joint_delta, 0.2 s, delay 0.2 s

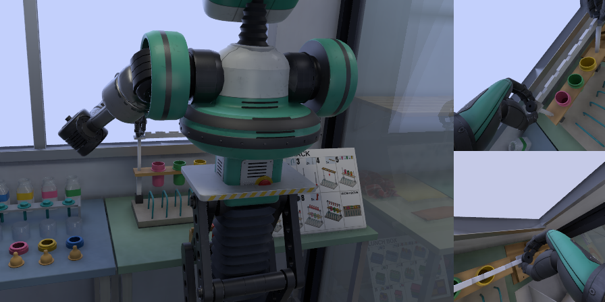R joints 50 14 -47 82 6 -104 79, 570 -126 293, 0 0 -100, 70 -71 0, 20, tips 15 30 124, 24 65 125, 6 65 125, -10 40 60, -21 40 54. L joints 41 33 -34 91 43 -72 9, 569 174 290, -1 0 -100, -93 37 1, 21, tips 16 -29 124, 24 -65 125, 7 -64 125, -10 -40 59, -21 -40 54. Torso joints 440. Base. Camera -945 391 724, 89 -33 -31, -32 -94 6

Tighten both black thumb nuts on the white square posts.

R505484500482483478526501t500499500i500501500m500500499r500500500l500500500 L502505504492534510452499t500501499i500499499m500499500r500500500l500500500 B500500500
